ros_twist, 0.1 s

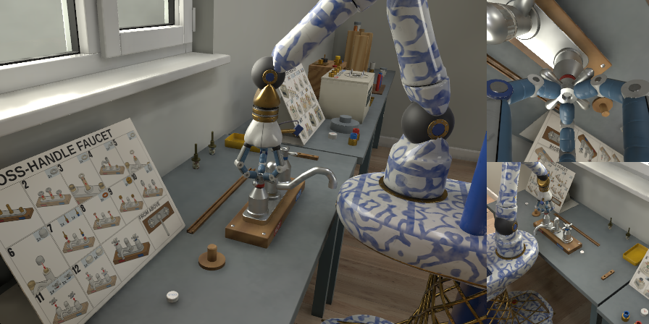R 407 149 143, 1 -1 -100, -23 97 -1, 18, tips 0 -18 131, 14 8 131, -15 8 131. Base. Camera 127 1009 556, 33 -86 -38, -93 -37 5

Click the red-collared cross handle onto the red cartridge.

twist: {linear: {x: -0.001, y: 0.001, z: -0.020}, angular: {x: 0.00, y: 0.00, z: 0.00}}
gripper: {position: 0.003}
thumb: {thumb_x: 0.000, thumb_y: 0.000, thumb_z: 0.000}
index: {index_x: 0.000, index_y: 0.000, index_z: 0.000}
middle: {middle_x: 0.000, middle_y: 0.000, middle_z: 0.000}
cmd_vel: {linear: {x: 0.000, y: 0.000}, angular: {z: 0.00}}
